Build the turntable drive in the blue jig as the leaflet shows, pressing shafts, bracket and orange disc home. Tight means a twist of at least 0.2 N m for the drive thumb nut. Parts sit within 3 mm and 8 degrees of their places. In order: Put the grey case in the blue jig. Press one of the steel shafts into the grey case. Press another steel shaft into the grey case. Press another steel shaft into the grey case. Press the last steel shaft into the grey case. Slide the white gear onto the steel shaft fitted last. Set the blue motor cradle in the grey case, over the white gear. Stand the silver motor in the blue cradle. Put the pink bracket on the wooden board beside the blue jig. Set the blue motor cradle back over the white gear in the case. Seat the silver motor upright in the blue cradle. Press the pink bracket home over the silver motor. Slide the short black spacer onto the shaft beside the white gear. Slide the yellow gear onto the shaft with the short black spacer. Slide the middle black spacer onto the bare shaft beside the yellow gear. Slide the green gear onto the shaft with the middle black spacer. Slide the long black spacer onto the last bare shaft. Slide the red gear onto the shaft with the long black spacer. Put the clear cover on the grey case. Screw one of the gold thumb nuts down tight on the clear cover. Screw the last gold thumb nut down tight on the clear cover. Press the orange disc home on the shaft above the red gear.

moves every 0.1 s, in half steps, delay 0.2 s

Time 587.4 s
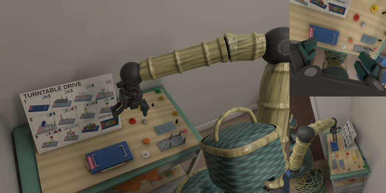C546 R504694412500600500593500537112e617595405

hold
R508502502500492500500
R525506504500480500493
R549522510500460500500
R574546515500440500487e570540560
R588564518500428500500e583556574
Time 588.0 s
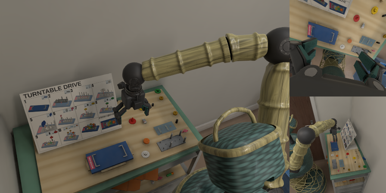C546 R511698413500600500583500556100e622597408

R593570518500422500495e587564574
R594570516500422500500e588568568
R594568516498422499495e590572562
R593568518499422497500e589576554
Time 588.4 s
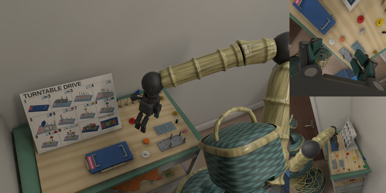C546 R529711417499600500545500589094e641610424

R593570518501422498496e589578545
R591568517500422500500e591578537
R587564515500426500500e590578528
R570558513501442498500e568566521
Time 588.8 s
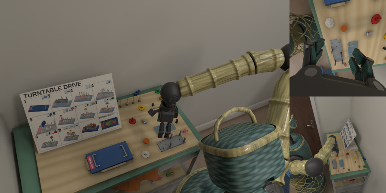C546 R549726421499600500488500599084e661627434

R544550507501464498500
R517532502501482498500
R504514500
hold
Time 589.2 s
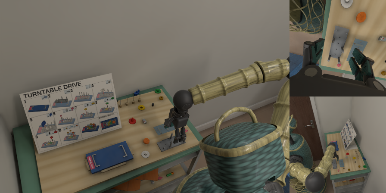C546 R560737423500600500459500591084e671638438

R500498500500500500500
hold
R498500499500500500496
R499512502
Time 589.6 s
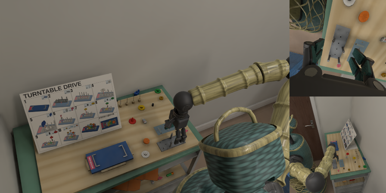C546 R560737423500600500458500591084e672638437

R498530504500500500490
R498544504
R499548502500500500495e485520519
R500550500e484524521
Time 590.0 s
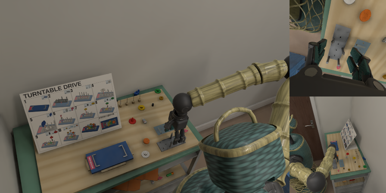C546 R560744423500600500458500591070e670639439

R498548499e483520518
R499540497e485514515
R501526498
R500512500
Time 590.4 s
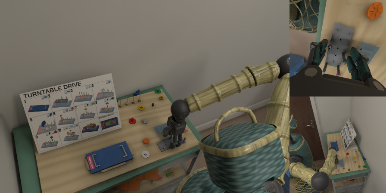C546 R560754423500600500458500591067e666643443

hold
R498500499
hold
R500500500500500500480
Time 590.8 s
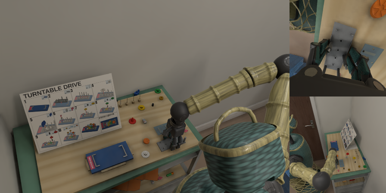C546 R560755423500600500458500591067e665644444

hold
hold
hold
hold
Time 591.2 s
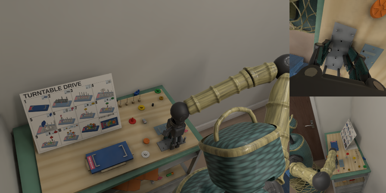C546 R560755423500600500458500591056e665644444

hold
R496476498
R488452496
R458450485e467472494
R426466474e421470508
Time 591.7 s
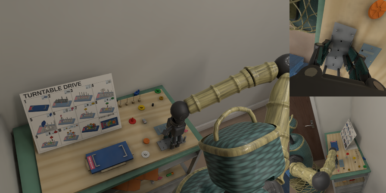C546 R558748423500600500458500591056e666641442

R397480468e383470515
R384486463e366472512
R380492461e362478508
R380494461e367486503
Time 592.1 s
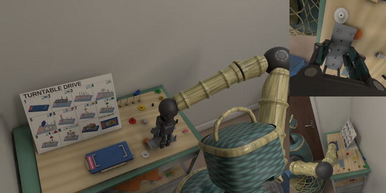C546 R536744415501600500458500591056e643635444

R379492460e370490496
R379492460e371494490
R379492460e376500486
R378492462e379504481
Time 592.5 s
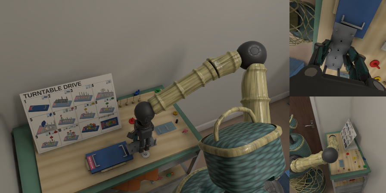C546 R513743408501600500458500591056e615632444

R379492463e385508477
R390496464e395510476
R425516476e422516485
R463534489e454520496
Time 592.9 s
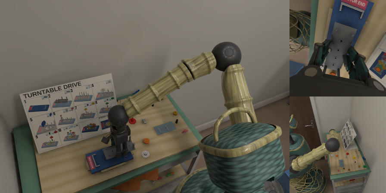C546 R486741399501600500458500591056e589633439

R489528499
R499510502
hold
hold
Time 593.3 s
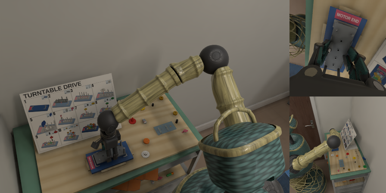C546 R483746398500600500458500591056e583636438

hold
R498502499507500508500
R496506498512500516500
R497506496511500513500
R500506500508500506500
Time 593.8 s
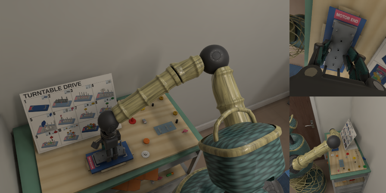C546 R482747398494600504458494591056e584633437

R501506503
R502506501
R503504499
R504502500
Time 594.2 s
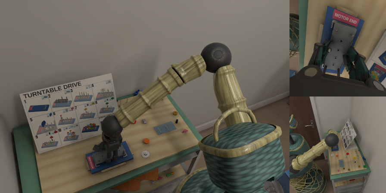C546 R482748398491599508459489590056e583631435

R502500501501500498500
R500500500502500496500
R500502500503500495500
R500502500503500495500
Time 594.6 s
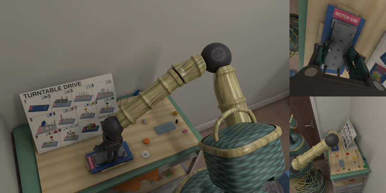C546 R483749398492599508459489590056e582631434

R501502498
R500500496498500499500
R500500496495500497500
R500502500491500495500e505524521
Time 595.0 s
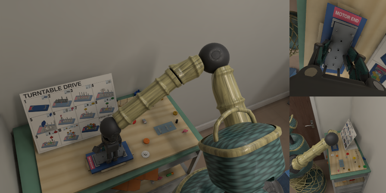C546 R483749398495599509458490590056e581631434

R500502500491500495500
R500502500490500497500
R499502502493500496500
R497504501493500496500
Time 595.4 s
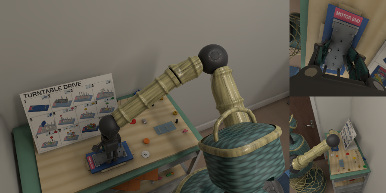C546 R483749398498600503458496591056e582635437

R497506501
R500508500
hold
hold
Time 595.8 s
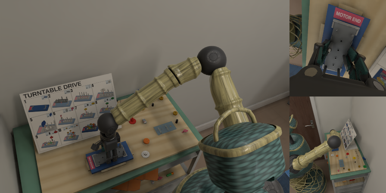C546 R482750398500600500458500591056e581637439

R499500502500500500500
hold
hold
hold
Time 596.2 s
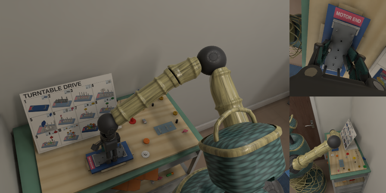C546 R482750398500600500458500591056e581637439

R500500500500500500510
R500500500500500500509
hold
hold
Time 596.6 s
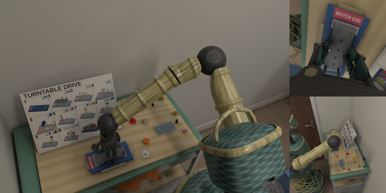C546 R482750398500600500458500591065e581637438

hold
R501482498
R501458498
R500432500e528476495
R501418503500502500497e532474495
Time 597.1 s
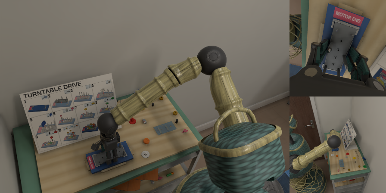C546 R482748398500600500458500591065e583635438

R512428529498514499500
R526450566500530500494
R540476599500544500500e569486512
R548492614500552500497e571494515
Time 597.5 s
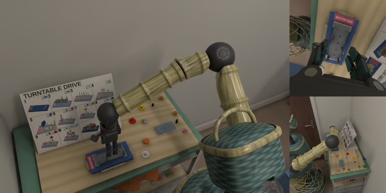C546 R485732405499600500468500595058e592629437

R549500619498556499500e568498513
R549500619501556498497e561498510
R549498621501556498500e555498507
R549500619501556498495e551498507
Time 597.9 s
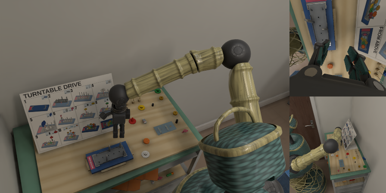C546 R496731430499600499508501600052e607629440

R544498621503554499500e542502507
R536498624503550499493e530506507
R513500625501540498500e505518512
R486500624501528498492e474528518
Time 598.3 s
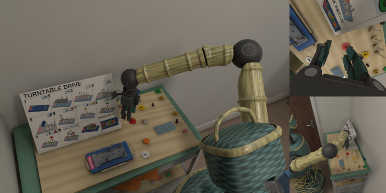C546 R505731453500600499542501591044e617630442

R457504618503514499500e450538521
R443508610e434546521
R450522580e440546518
R470540543e463536514
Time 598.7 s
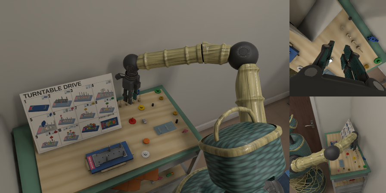C546 R501731479500600499558501582031e609638447

R486536513
R496516500
hold
hold
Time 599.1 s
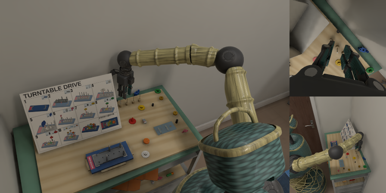C546 R496738488500600500558500582031e604643449

R498500499
hold
hold
R498500499
hold
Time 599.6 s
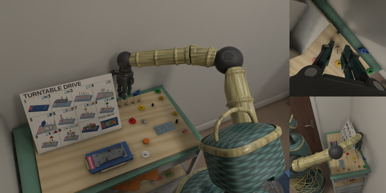C546 R496738488500600500557500582031e603643449

R498500499
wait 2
R503518504500502500486
R502536508500502500483
R501538507
R501524503
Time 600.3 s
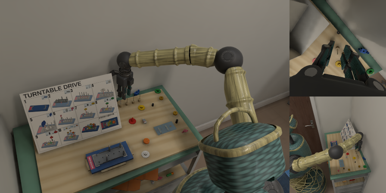C546 R496741488500600500558500581013e603644450

R501510498
hold
hold
R500500500500500500486
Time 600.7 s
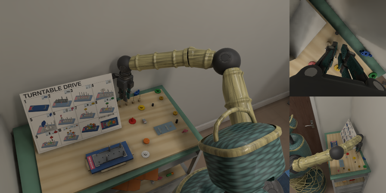C546 R496745489500600500558500581014e602646450

hold
hold
hold
hold
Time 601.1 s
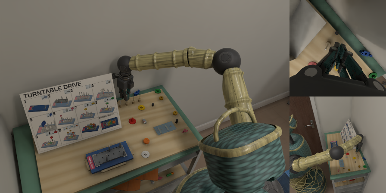C546 R496745489500600500558500581003e602646450

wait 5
R500476500e507494499
R500452500e510484494
R503434499e511474488
R502432496e510472485
